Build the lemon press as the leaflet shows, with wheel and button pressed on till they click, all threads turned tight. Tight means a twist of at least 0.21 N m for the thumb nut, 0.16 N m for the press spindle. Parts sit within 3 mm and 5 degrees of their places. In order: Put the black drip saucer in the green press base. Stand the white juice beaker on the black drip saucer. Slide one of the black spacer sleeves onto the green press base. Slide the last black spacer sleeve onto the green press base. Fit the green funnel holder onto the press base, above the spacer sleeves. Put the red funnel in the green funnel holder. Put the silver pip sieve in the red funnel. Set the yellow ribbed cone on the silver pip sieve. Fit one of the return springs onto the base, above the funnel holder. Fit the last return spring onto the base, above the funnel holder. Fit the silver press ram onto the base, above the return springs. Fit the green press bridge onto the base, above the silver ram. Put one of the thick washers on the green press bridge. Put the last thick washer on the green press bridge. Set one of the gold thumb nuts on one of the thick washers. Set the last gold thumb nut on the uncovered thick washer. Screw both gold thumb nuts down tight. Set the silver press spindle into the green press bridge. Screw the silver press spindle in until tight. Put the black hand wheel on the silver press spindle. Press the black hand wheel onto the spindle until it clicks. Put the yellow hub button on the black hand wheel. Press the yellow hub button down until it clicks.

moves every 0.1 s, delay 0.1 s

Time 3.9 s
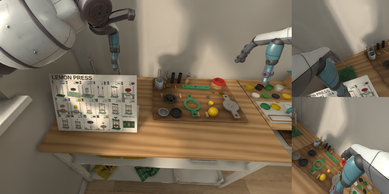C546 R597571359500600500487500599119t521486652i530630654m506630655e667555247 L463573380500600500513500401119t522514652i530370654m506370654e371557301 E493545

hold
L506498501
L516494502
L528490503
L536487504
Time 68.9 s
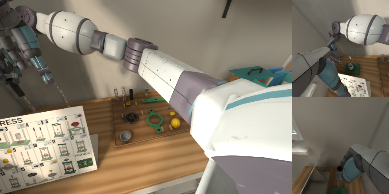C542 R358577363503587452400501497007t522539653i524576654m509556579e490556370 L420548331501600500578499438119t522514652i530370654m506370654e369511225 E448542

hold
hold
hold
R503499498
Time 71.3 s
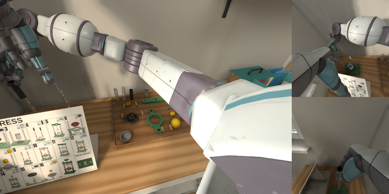C542 R358579363504587452400502496007t522539653i524576654m509556579e490557370 L420548331501600500578499438119t522514652i530370654m506370654e369511225 E448542

R500509500501501501500
R499519500
R500528500e504511500
R500533500t502517495
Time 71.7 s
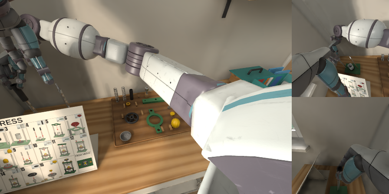C542 R358584363502588452400501497007t522539653i524576654m509556579e491559370 L420548331501600500578499438119t522514652i530370654m506370654e369511225 E448542

R500539500
R500542500
R500543501e503519497
R501543501e503518497
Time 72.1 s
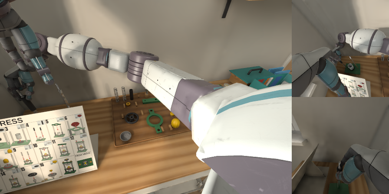C542 R358601363503588452400501497006t522539653i524576654m509556579e492567369 L420548331501600500578499438119t522514652i530370654m506370654e369511225 E448542

R501543501e502519496
R501544501e501520495
R500543501e500519494
R500541500
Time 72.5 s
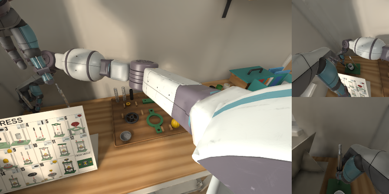C542 R358618363503588452400501497006t522540653i524577654m509556579e493575368 L420548331500600500578500438119t522514652i530370654m506370654e369511225 E448542

R501535501
R501529501
R501521501
R501514501t501512496i502487496
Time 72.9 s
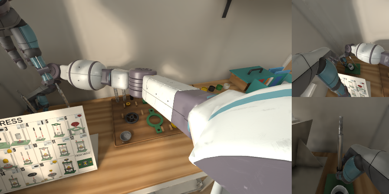C542 R358634363503588452400501497006t522540653i524577655m509556579e492582365 L420548331500600500578499438119t522514652i530370654m506370654e369511225 E448542

R500507501t501504499i501496499
Rt500499500i500501500
hold
Rt499499500
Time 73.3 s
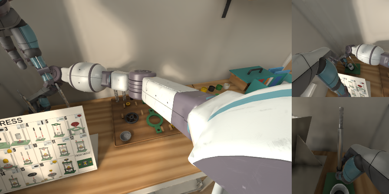C542 R358637363502588452400501497008t523539653i524579655m509556579e491584364 L420548331500600500578500438119t522514652i530370654m506370654e369511225 E448542

R500500500i500500499
Rt499497500i499502500
Rt500492500i499507500m500499504
Rt500491500i499509500m500500507
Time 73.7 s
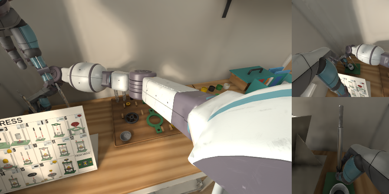C542 R358637363503588452400501497012t522536653i523581655m509556579e492584364 L420548331501600500578499438119t522514652i530370654m506370654e369511225 E448542

Rt499494500i499505500m500500507
Rm500500507
Rm500500503
Rm500500503
